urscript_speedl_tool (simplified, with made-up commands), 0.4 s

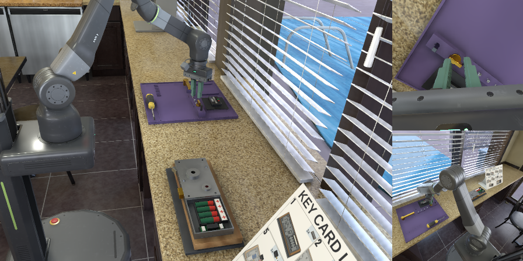R 31 585 1291, 0 100 0, -84 0 54, 20. Base. Camera 1544, 3 51 86, 100 -5 0

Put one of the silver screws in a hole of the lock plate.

speedl(in_tool([-0.096, 0.059, 0.050, 0.01, 0.01, -0.30]), a=5)
rq_move(209)
set_base([0.000, 0.000, 0.000])
